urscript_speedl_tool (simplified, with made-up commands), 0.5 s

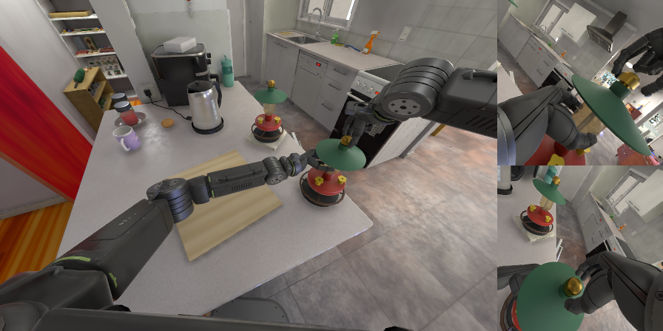R 282 293 371, 0 100 0, 24 0 97, 42, tips 13 12 105, 20 66 105, 5 66 105, -8 34 55, -18 32 50. L 268 398 374, 95 11 -30, -31 1 -95, 46, tips 15 -11 104, 18 -70 105, 5 -70 105, -10 -69 102, -23 -66 92. Base. Camera 1486, 0 74 67, 100 1 0

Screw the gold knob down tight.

right: speedl(in_tool([0.002, 0.001, 0.001, 0.01, -0.01, -1.92]), a=5)
right: rq_move(150)
right: set_thumb([0.000, 0.006, 0.000])
right: set_index([-0.001, -0.008, 0.000])
right: set_middle([0.000, -0.009, -0.001])
right: set_ring([0.000, -0.002, 0.000])
right: set_little([0.000, 0.000, 0.000])
left: speedl(in_tool([0.000, 0.000, 0.000, 0.00, 0.00, 0.00]), a=5)
left: rq_move(156)
left: set_thumb([0.000, 0.000, 0.000])
left: set_index([0.000, 0.000, 0.000])
left: set_middle([0.000, 0.000, 0.000])
left: set_ring([0.000, 0.000, 0.000])
left: set_little([0.000, 0.000, 0.000])
set_base([0.000, 0.000, 0.000])
